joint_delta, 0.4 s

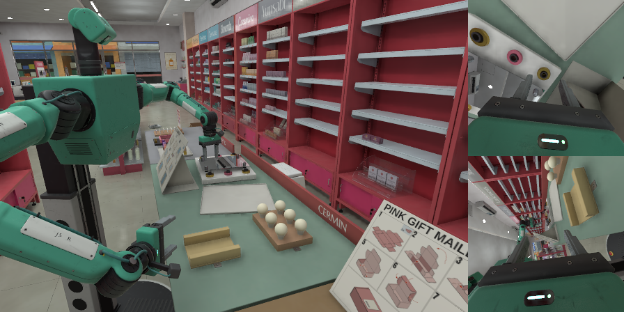R joints 54 86 -98 104 3 56 -46, 411 -350 183, 22 96 -16, 1 -16 -99, 74. L joints 85 85 -108 126 75 -71 -7, 396 421 153, 1 0 -100, -78 -63 -1, 56. Torso joints 754. Base. Camera 647 -1004 618, -8 95 -30, 100 8 -2

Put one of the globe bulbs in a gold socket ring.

R499500499500501500498500 L519344495465514489632500 T501 B500500500
